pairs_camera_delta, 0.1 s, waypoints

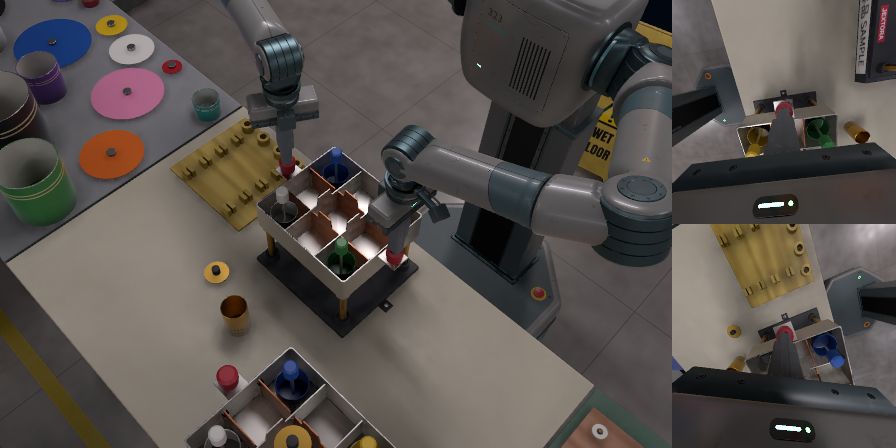R -102 -139 1390, -1 57 82, 97 -19 15, 0. L 112 40 1267, -1 58 82, -72 56 -41, 0. Base. Camera 2111, 1 -57 -82

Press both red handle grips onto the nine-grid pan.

R: position x=-13 y=-2 z=-22 rotation rx=+0.3 ry=+0.3 rz=-0.3 | L: position x=+7 y=-5 z=-21 rotation rx=+0.4 ry=+0.5 rz=-0.1 | base forward=+1 left=+0 turn_left=+0.1
